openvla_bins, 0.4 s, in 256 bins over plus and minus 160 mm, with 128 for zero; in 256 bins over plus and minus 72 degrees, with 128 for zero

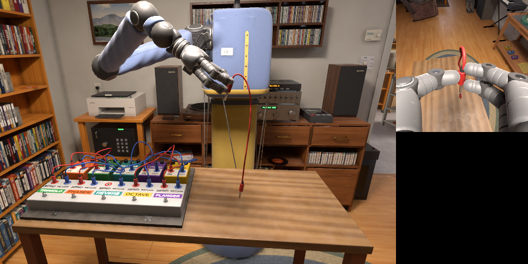R 97 -140 728, 78 62 -8, -34 31 -89, 5, tips 0 -15 159, 15 12 161, -15 14 161. Base. Camera 537, -1 -95 -33

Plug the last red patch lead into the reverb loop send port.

54 169 141 128 128 128 0 128 129 128 128 128 128 128 128 128 128 128 128
